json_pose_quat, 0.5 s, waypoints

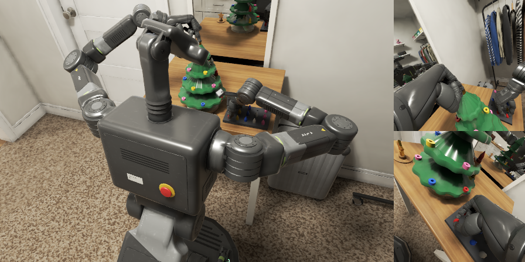R 448 -57 834, -9 15 -98, 86 51 0, 0, tips 15 35 124, 16 57 125, 6 43 71, -10 40 63, -21 39 57. L 510 97 1120, 10 -57 -81, -69 55 -47, 0, tips 21 -44 80, 17 -49 125, 6 -44 74, -10 -40 66, -22 -39 60. Base. Camera -377 -325 1596, 63 33 -70, 40 -91 -7
{"right": {"position": [0.448, -0.057, 0.834], "rotation": [0.076, -0.494, -0.865, -0.041], "gripper": 0.000, "thumb": [0.015, 0.035, 0.124], "index": [0.016, 0.057, 0.125], "middle": [0.006, 0.043, 0.071], "ring": [-0.010, 0.040, 0.063], "little": [-0.021, 0.039, 0.057]}, "left": {"position": [0.510, 0.097, 1.120], "rotation": [0.069, 0.368, -0.878, 0.298], "gripper": 0.000, "thumb": [0.021, -0.044, 0.080], "index": [0.017, -0.049, 0.125], "middle": [0.006, -0.044, 0.074], "ring": [-0.010, -0.040, 0.066], "little": [-0.022, -0.039, 0.060]}, "base": [0.000, 0.000, 0.000]}

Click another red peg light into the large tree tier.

{"right": {"position": [0.453, -0.058, 0.874], "rotation": [0.074, -0.537, -0.839, -0.045], "thumb": [0.016, 0.049, 0.119], "index": [0.018, 0.045, 0.121], "middle": [0.006, 0.043, 0.066], "ring": [-0.010, 0.040, 0.060], "little": [-0.021, 0.040, 0.053]}, "left": {"position": [0.510, 0.097, 1.117], "rotation": [0.070, 0.369, -0.878, 0.297], "index": [0.017, -0.048, 0.125], "middle": [0.006, -0.043, 0.074], "ring": [-0.010, -0.040, 0.067]}}
